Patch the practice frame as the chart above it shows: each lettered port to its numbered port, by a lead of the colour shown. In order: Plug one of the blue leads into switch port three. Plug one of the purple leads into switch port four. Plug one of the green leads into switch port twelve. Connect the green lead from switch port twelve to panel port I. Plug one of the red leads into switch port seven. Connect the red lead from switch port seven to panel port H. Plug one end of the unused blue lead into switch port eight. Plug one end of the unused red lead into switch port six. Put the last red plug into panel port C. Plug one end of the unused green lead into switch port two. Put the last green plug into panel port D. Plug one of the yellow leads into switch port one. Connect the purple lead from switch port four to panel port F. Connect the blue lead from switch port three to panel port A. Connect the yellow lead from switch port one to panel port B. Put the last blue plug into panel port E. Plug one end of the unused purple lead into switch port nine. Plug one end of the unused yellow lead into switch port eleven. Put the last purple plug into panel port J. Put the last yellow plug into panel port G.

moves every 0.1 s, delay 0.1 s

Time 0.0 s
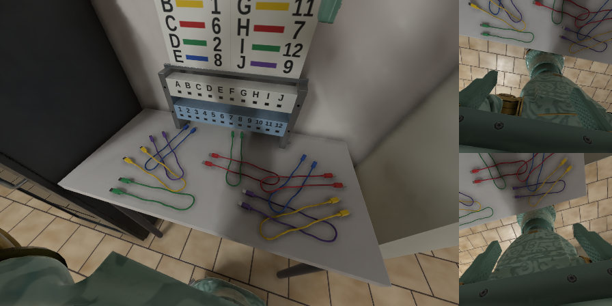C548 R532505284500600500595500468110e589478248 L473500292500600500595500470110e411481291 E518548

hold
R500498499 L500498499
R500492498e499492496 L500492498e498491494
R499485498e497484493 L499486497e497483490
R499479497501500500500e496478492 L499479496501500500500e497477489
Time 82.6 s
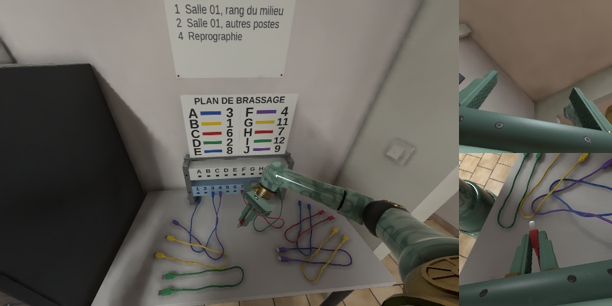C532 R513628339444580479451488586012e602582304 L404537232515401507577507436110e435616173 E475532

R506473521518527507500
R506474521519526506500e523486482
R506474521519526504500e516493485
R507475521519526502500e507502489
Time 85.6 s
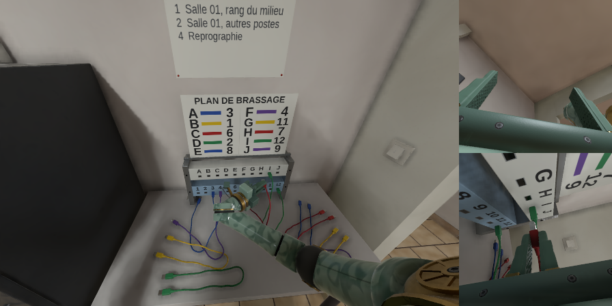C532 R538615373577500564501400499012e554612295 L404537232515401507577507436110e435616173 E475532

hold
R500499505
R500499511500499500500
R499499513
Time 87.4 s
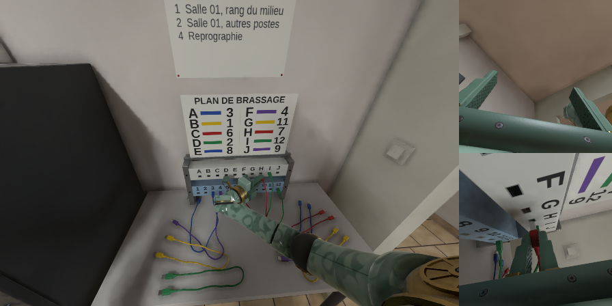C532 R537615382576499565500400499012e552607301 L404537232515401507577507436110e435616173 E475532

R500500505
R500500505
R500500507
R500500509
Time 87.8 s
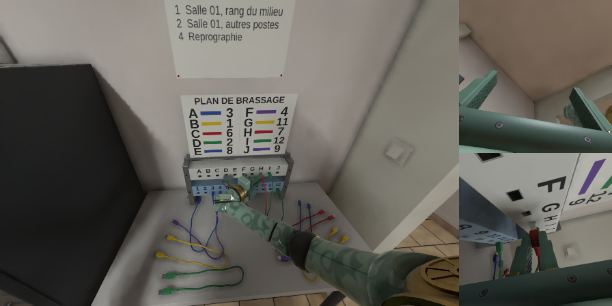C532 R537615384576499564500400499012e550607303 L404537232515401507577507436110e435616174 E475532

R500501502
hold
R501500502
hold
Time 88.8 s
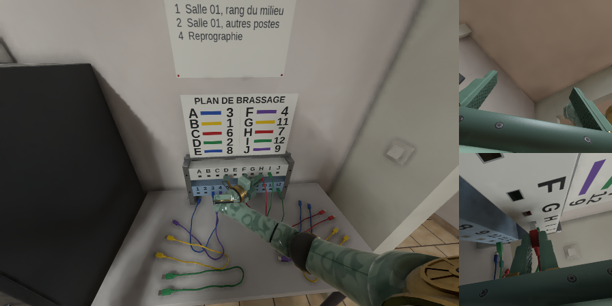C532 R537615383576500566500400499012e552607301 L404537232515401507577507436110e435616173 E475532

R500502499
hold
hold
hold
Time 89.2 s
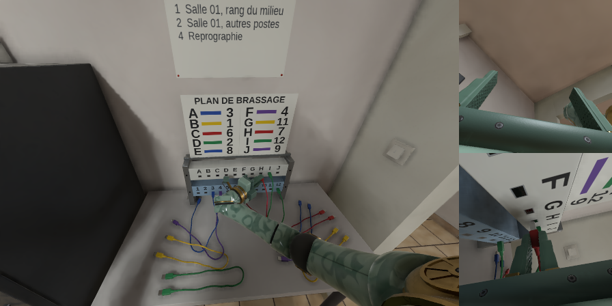C532 R537615382576499566500400499012e552608301 L404537232515401507577507436110e435616173 E475532

hold
hold
hold
R501500499
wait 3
R500499500
R500498500
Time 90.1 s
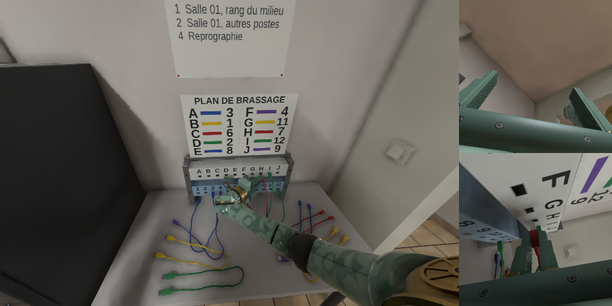C532 R537615382576500566500400499012e552608301 L404537232515401507577507436110e435616173 E475532

R500497500500501500500
hold
R500498501
R501499502
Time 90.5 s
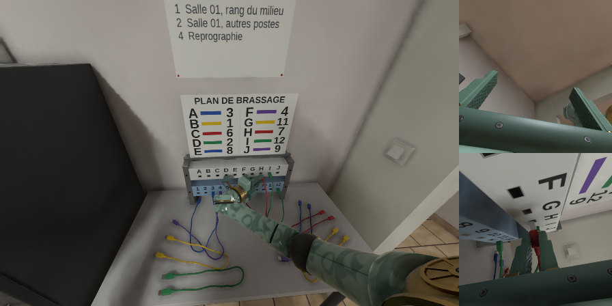C532 R537615382576500565500400499012e551607301 L404537232515401507577507436110e435616173 E475532

R501499503
R500499504
R499499505
R499500506
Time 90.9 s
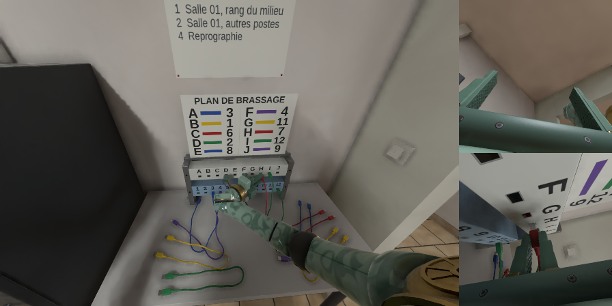C532 R537615384576499565500400499012e551607302 L404537232515401507577507436110e435616173 E475532

R499500506
hold
hold
hold
R499500505
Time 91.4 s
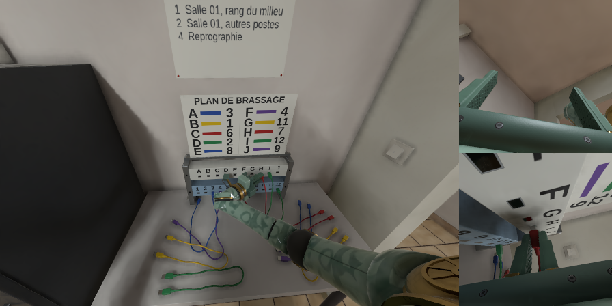C532 R537615385577499564500400499012e550606303 L404537232515401507577507436110e435616174 E475532

R499500507
R499500508
R499500509
R499500510
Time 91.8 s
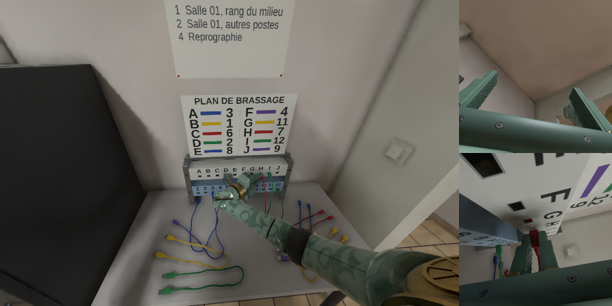C532 R537615386577499564500400499012e549605304 L404537232515401507577507436110e435616174 E475532

hold
R499500508
R499500508
R499500509
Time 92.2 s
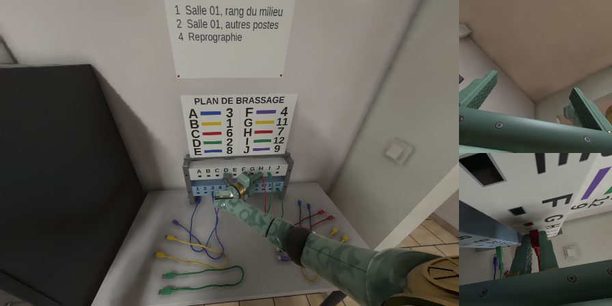C532 R537615387577499564500400499012e548605305 L404537232515401507577507436110e435616174 E475532

R499500510
R499500511
hold
R499500512
hold
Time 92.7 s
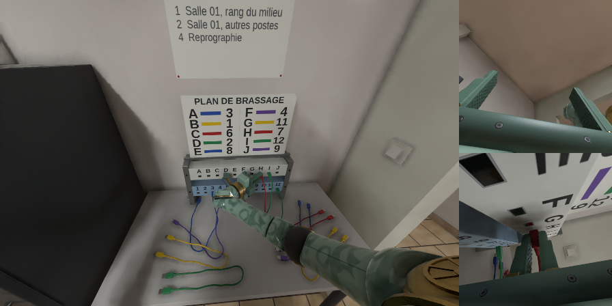C532 R537615387577499563499400500012e547605305 L404537232515401507577508436110e435616175 E475532

hold
R499500505
R500500500
R499499498
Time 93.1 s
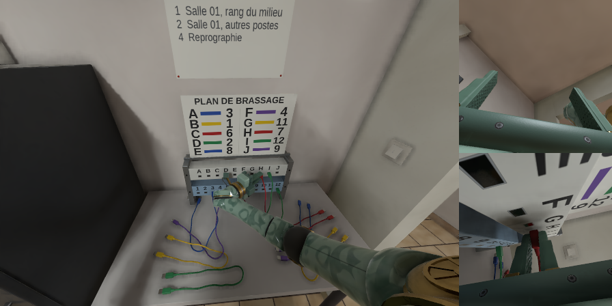C532 R537615387577500564500400499012e549606304 L404537232515401507577507436110e435616174 E475532

R499499499
hold
hold
R499499499500500500512
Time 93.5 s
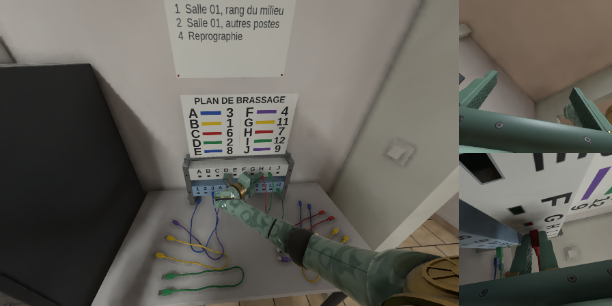C532 R538615386576500565500400499012e550606303 L404537232515401507577507436110e435616173 E475532

hold
hold
R500500500
R499500499
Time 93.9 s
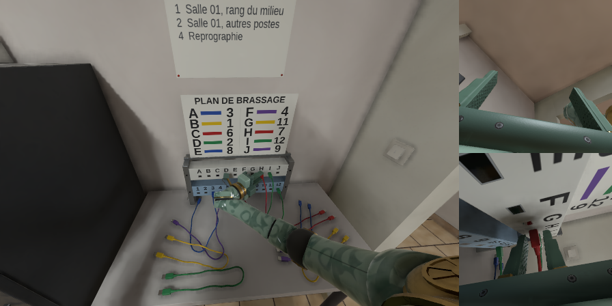C532 R537614386576500565500400499024e550606303 L404537232515401507577507436110e435616173 E475532

R491499491
R482497481
R475486468
R475474460
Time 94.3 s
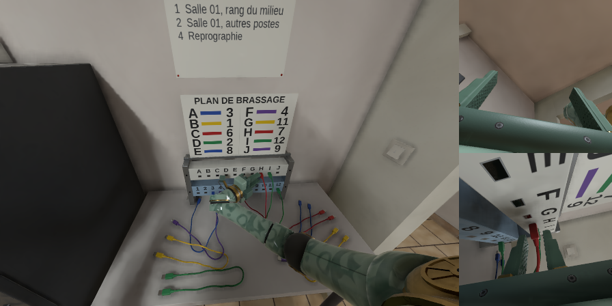C532 R530612378576500565500400500024e546609299 L404537232515401507577507436110e435616173 E475532

R482463457500500500500e497510483
R494458457
R514473458
R534493461500501501500e529518469
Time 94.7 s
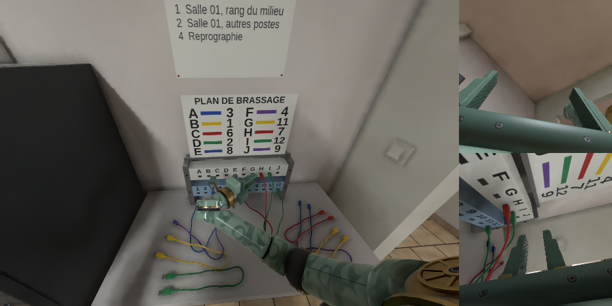C532 R528598361576501565501400500024e549614291 L404537232515401507577507436110e435616173 E475532

R551503474500503506500e536515471
R561505488499505513500e537508478
R565507499499508521500e530504483
R565509504499509528500e520503486
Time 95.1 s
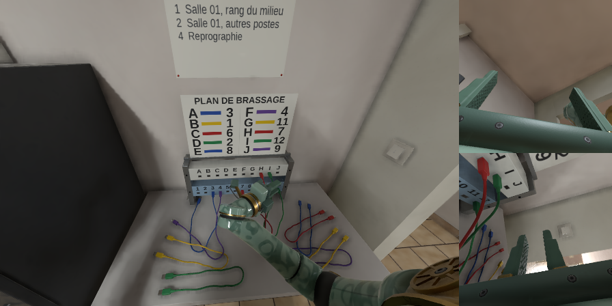C532 R551600354578516561519402501024e563618280 L404537232515401507577507436110e435616173 E475532

R562514509499510531500e514502489
R559519513500510531500
R554528519501509532500
R546536524501509532500
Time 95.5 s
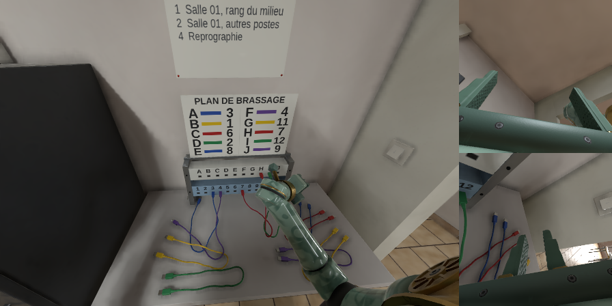C532 R574607358572546551556417497024e567618277 L404537232515401507577507436110e435616173 E475532

R536544528501509532500e507497508
R527550530502509532500e509495510
R519553530503508532500e509495510
R513554530504508533500e509494510
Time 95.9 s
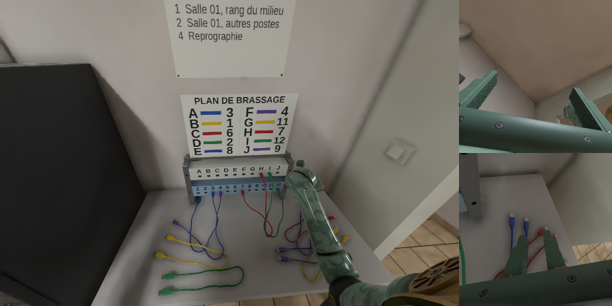C532 R589630371547577544588455484024e571616281 L404537232515401507577507436110e435616173 E475532

R507554529505508532500
R504551526505507529500
R502540518505505522500
R501528510503503514500
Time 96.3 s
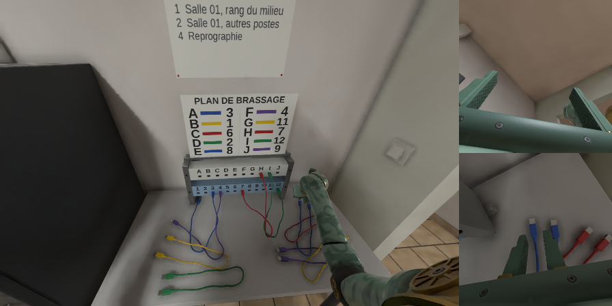C532 R591651381518587545596494473024e574614285 L404537232515401507577507436110e435616173 E475532

R501514504502501507500
R500504501
hold
hold
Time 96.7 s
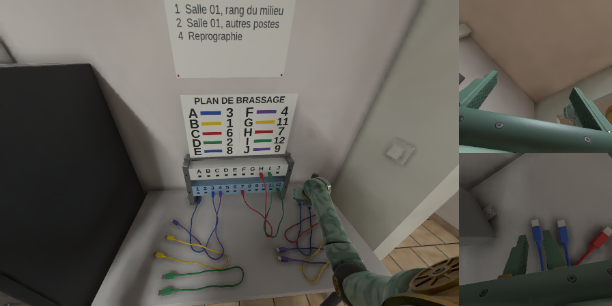C532 R591655382513587547596501472024e575614285 L404537232515401507577507436110e435616173 E475532

hold
R501502501501501499500
R501504502502501499500
R500505502503501499500
R501505502504501499500
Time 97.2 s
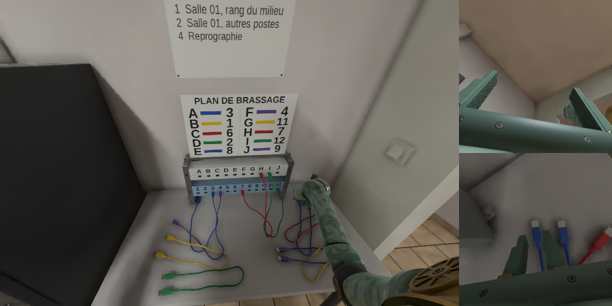C532 R591656383515586549596500471024e575614284 L404537232515401507577507436110e435616173 E475532

R501505502504501499500
R501504502503501499500
R500504502503501499500
R500505502503500499500
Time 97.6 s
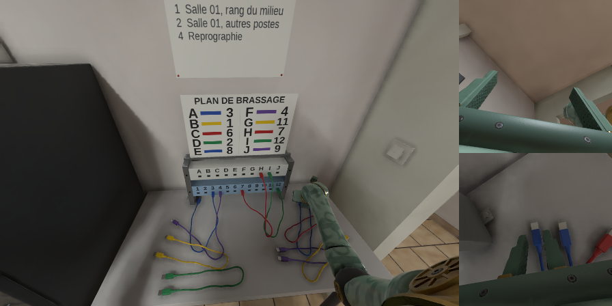C532 R591658384517583553595500469024e575615283 L404537232515401507577507436110e435616173 E475532

R501505501503500499500
R501505501503500499500
R500505501
R500504501501500500500
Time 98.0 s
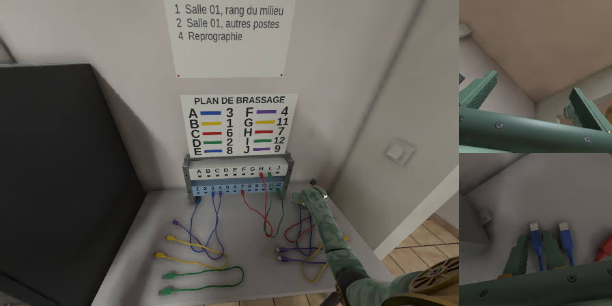C532 R591661384518581556595500469024e575615282 L404537232515401507577507436110e435616173 E475532

R500502500
hold
hold
R500499500500500500476
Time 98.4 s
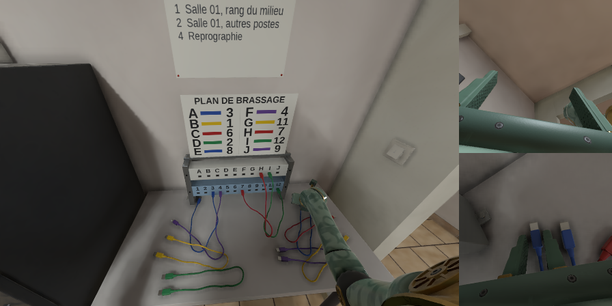C532 R591661384518581556595500469024e575615281 L404537232515401507577507436110e435616173 E475532

hold
hold
hold
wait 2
R501489499
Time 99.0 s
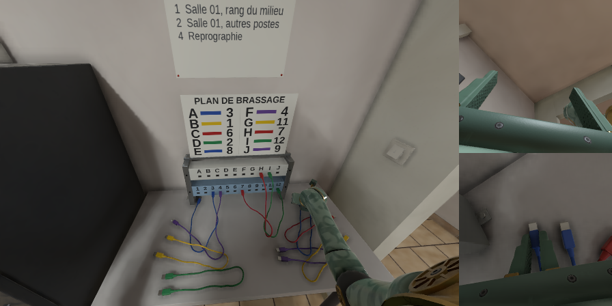C532 R591661384518581556595500469013e575615281 L404537232515401507577507436110e435616173 E475532

R501477497500499500500
R502463493501498500500
R503453489501497500500
R504449484500496500500
